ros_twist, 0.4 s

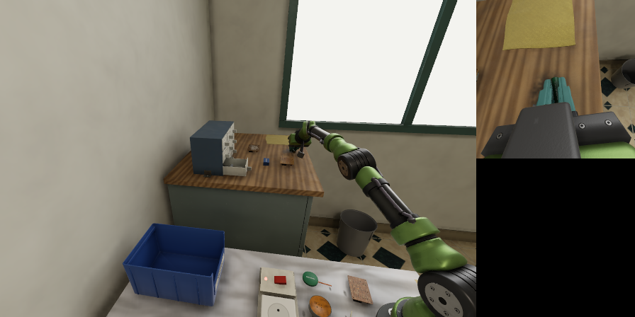R 666 -359 19, 61 -39 -69, -56 -83 -3, 12. Camera 54 445 405, 73 -54 -42, -59 -81 0

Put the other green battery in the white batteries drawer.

twist: {linear: {x: -0.031, y: 0.100, z: 0.104}, angular: {x: -0.02, y: 0.05, z: 0.27}}
gripper: {position: 0.000}
